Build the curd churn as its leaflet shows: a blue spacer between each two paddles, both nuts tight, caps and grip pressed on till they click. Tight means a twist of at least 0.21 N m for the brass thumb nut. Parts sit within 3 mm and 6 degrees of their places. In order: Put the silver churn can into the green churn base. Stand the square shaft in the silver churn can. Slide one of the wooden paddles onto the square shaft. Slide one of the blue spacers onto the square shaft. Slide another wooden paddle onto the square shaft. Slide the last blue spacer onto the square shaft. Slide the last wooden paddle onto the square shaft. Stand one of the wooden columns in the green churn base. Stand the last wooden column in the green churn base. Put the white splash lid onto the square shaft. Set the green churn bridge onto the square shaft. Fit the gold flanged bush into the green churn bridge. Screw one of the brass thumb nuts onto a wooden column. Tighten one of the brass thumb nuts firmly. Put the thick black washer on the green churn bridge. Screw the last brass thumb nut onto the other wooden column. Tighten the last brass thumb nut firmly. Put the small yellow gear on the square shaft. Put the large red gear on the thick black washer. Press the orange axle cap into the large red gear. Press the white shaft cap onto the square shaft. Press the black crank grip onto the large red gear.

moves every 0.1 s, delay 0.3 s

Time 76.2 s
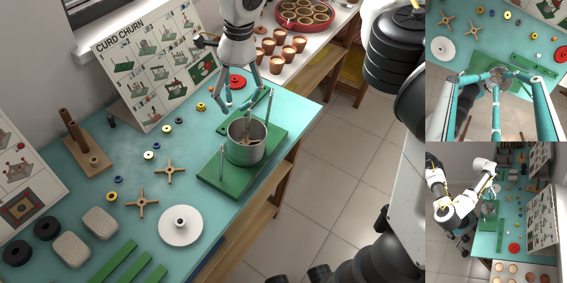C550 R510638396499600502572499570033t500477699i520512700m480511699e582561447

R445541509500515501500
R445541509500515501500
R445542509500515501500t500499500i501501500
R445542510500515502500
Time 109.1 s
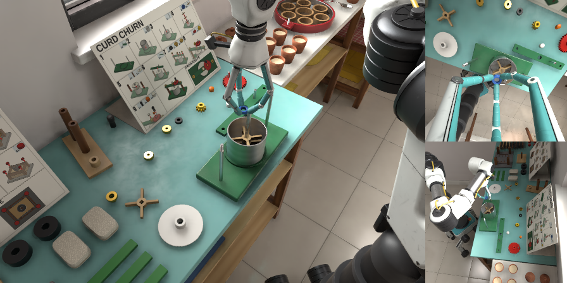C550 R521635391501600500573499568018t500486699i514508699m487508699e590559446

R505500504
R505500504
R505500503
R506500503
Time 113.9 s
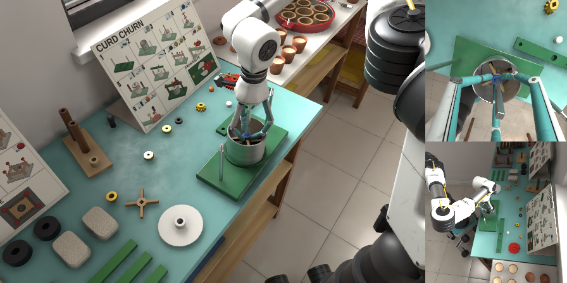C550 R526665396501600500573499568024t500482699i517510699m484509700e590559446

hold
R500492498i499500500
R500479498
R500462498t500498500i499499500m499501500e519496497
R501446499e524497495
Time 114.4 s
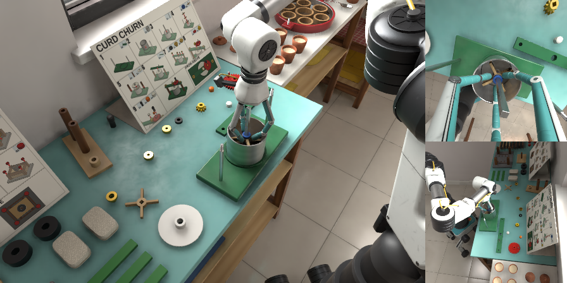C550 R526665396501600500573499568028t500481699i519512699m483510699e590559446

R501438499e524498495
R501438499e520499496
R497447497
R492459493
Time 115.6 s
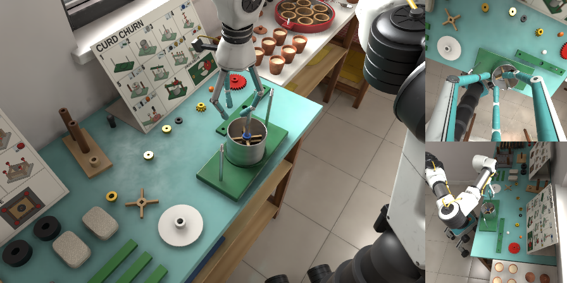C550 R510636386501600500570499571034t500477700i520512699m480512700e569562447

R446533465t500499500i501501500m499501500
R447535466500497501500
R448537467500497501500t500499500i501501500m499501500e445521475
R449538468500496501500
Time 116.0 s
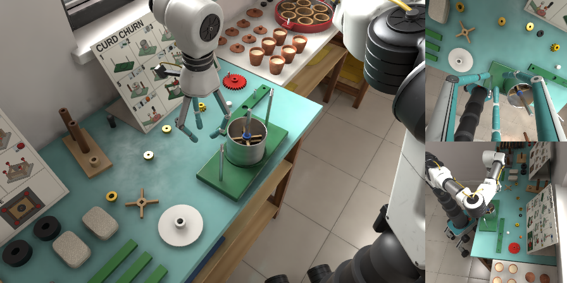C550 R494644377501600500568499573035t500476700i521512699m479512700e550568444

R450539469500496502500t500499500i501500500
R451542469
R453544470500497502500
R455545471500497501500
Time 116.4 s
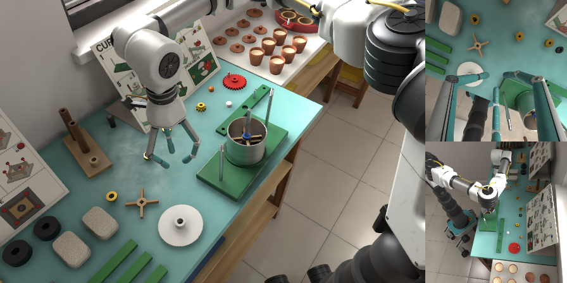C550 R475657365502600500565499576038t500475700i522513699m478513700e526577433

R462543476500497501500
R472538481
R483529488
R492516493500499502500
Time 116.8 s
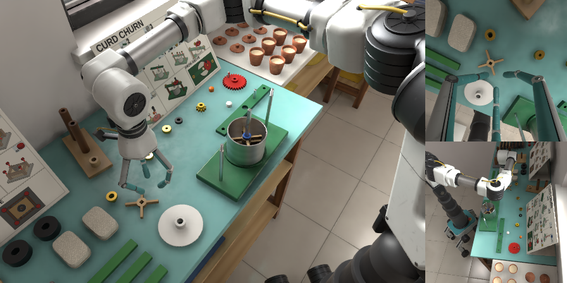C550 R459672356501600500563499578039t500474700i522513699m478513700e513585422

hold
hold
hold
hold
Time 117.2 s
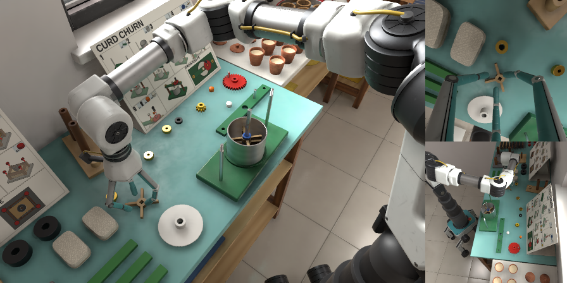C550 R453680352501600500562499579039t500474700i522513699m478513700e509589418

hold
hold
R502498500
hold
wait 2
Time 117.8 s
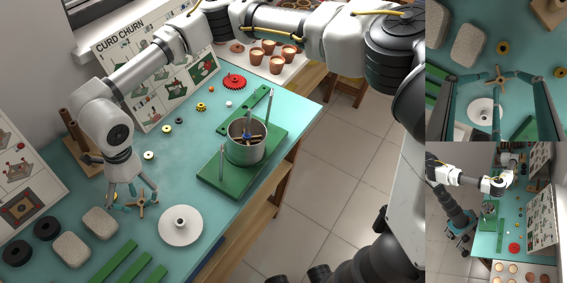C550 R453681352500600500561500579039t500474700i522513699m478513700e509589418

hold
R502504500
R503510500
R503513500
R502513500
hold
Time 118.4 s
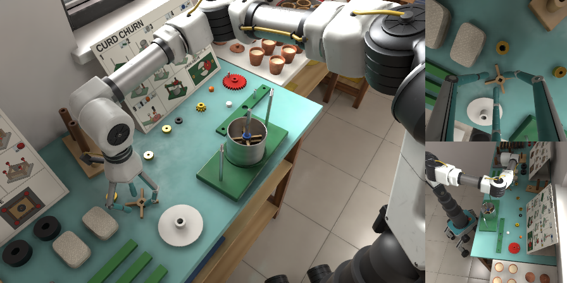C550 R453681352500600500561500579039t500474700i522513699m478513700e509589418

hold
hold
Rt500503500i498499500m503498500
Rt500505500i496498500m505497500
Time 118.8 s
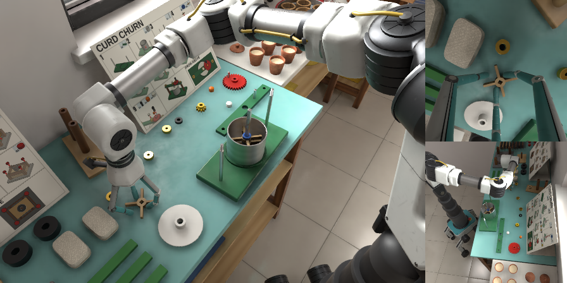C550 R453685353500600500561500579039t500474700i522513699m478513700e510590418

Rt500505500i496498500
Rt500505500i496498500m505497500
Rt500505500i496498500m505497500
Rt500505500i499500500m501500500
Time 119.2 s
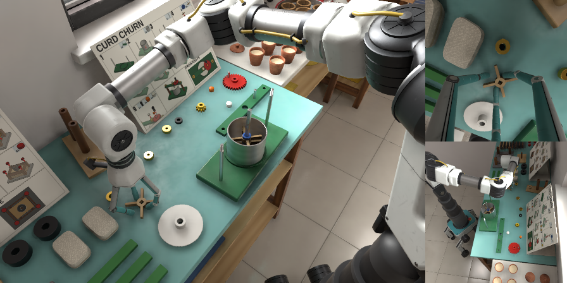C550 R453686353500600500561500579031t500478700i520511699m481511700e510590418

Rt500505500i500501500
R501500499t500505500
Rt500505500
Rt500505500
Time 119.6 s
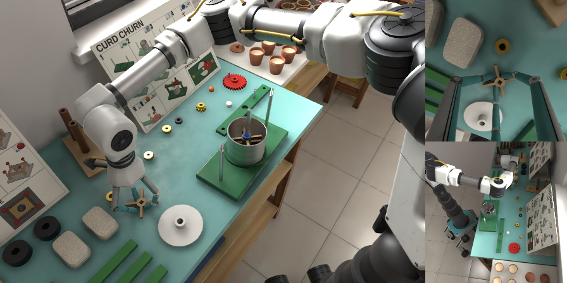C550 R454686353500600500561500579025t500484700i518510700m483510700e510590418

Rt500505500
Rt500505500
Rt500502500i499499500m501499500
Rt500504498i493496498m506496498
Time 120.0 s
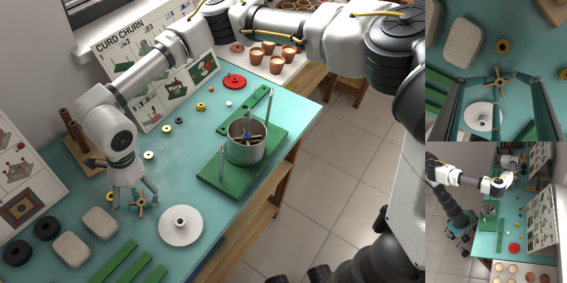C550 R453686353500600500561500579021t500492700i519511700m483510700e510590418

Rt500506497i490494497m510494497
hold
Ri490496497m510496497
hold
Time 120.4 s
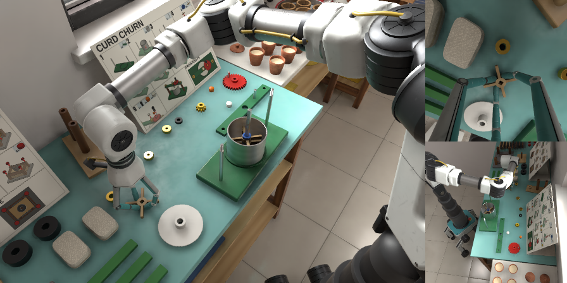C550 R453686353500600500561500579018t500495699i519510700m483510700e510590418

Rm510497497
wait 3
R503485500
R506470502
R515453507
R525445512
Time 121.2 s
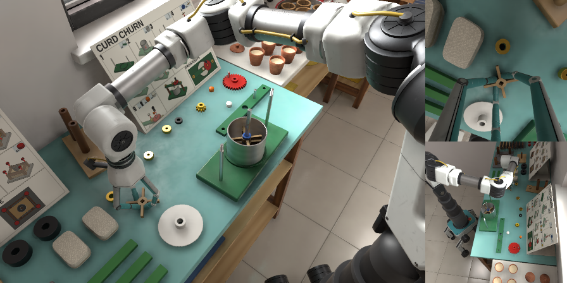C550 R454686353500600500561500579015t500497698i518509699m484508699e510591418

R535441517e528472530
R541441520500499499500e533470532
R546443522e538473532
R548446523500498499500t500503499i489497497e542476531
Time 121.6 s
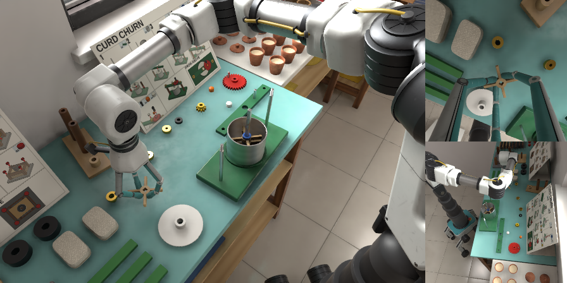C550 R459670356499600500561500579015t500497698i518509699m484508699e515584425

R550449525
R552452526
R554454527500499499500m511498497
R556457528500498499500t500502499
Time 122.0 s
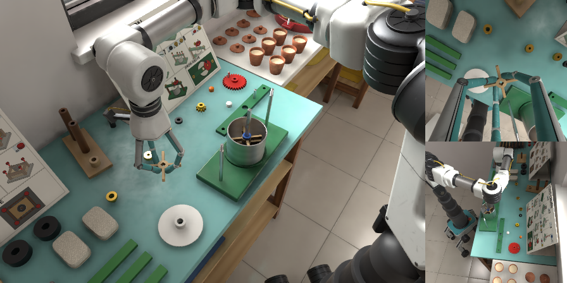C550 R474653364499600500560501580015t500497698i517509699m484508699e527575435

R559464529
R562471530t500502500
R564481531501498499500e580483517
R563489531
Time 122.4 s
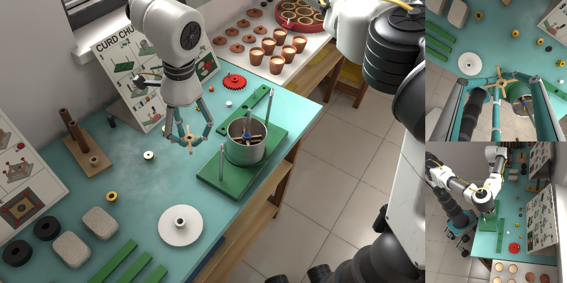C550 R491639373499600500559501581015t500497698i517509699m484509699e546569443

R555496526
R544499520500499499500
R528500512
Ri489497497
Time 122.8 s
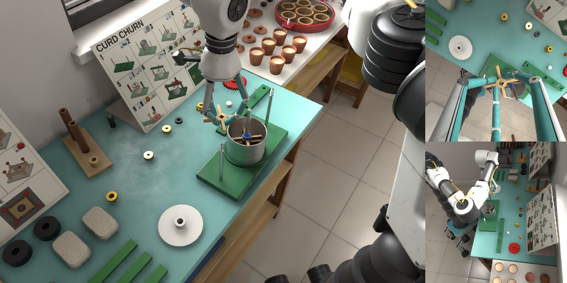C550 R510635383499600500557500582015t500496699i517509699m484509699e571563448

R506500502500500499500
R502499500
hold
hold
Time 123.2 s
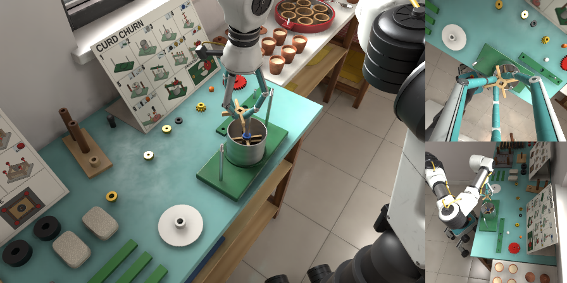C550 R517635386499600500557500582015t500496699i517509699m484509699e580561447

hold
R502499500
R504499502t500501499
R506500503501501500500
R506500504
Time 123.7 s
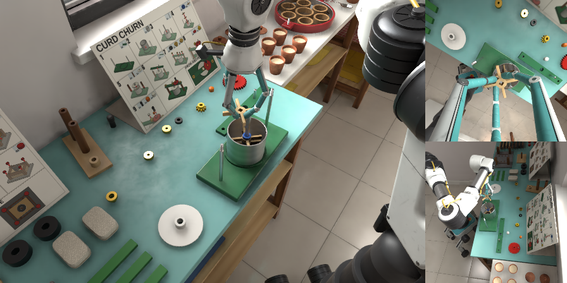C550 R517635386500600500557500582015t500496699i517509699m484509699e581561447

R506500504
R506499504500501500500
R506499504
R506499504500501500500
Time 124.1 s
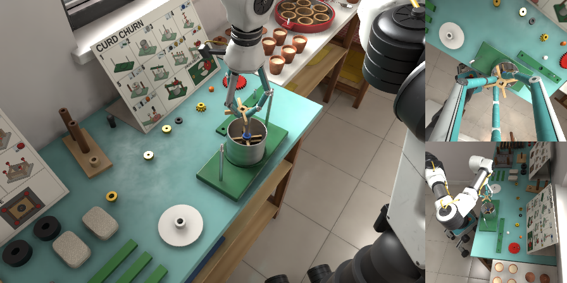C550 R519635388500600501557499582015t500496698i517509699m484509699e583561447

R506500504501501501500
R506500504
R506500504501501500500m511498497
R506499504500501500500
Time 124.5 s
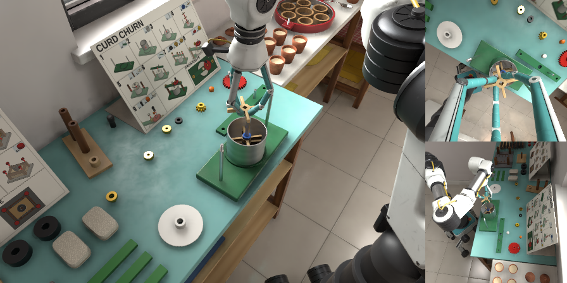C550 R521635389500600501558499581015t500496698i517509699m484509699e587560447

R506499504500501500500
R506500504i488498497
R506501504501501500500
R505502503501501500500
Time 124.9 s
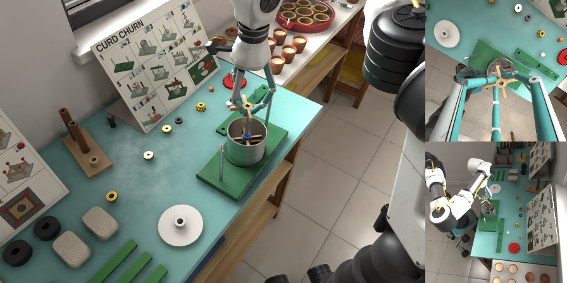C550 R522636391500600501559499581015t500496698i517509699m484509699e591559446

R504503502
R503505500
R502506499
R500507499
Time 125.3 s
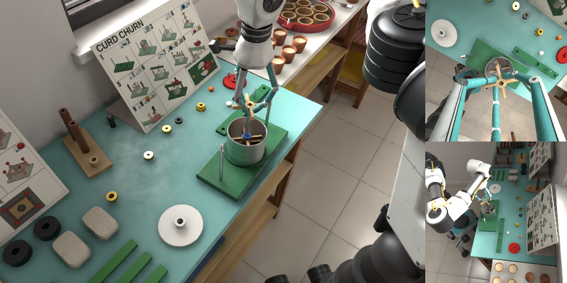C550 R524636393500600502560499580015t500496698i517510699m484509699e594559446

R500506499
R500506499
hold
hold
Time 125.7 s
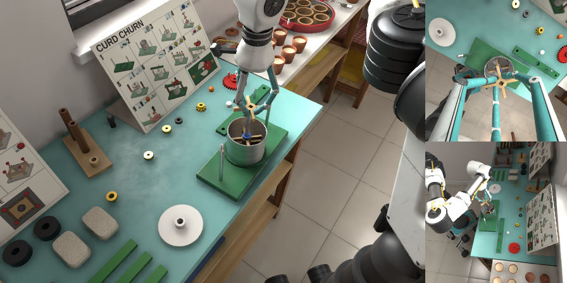C550 R524638393500600502560499580015t500496698i517510699m484509699e594558446

hold
hold
hold
hold
R500500498
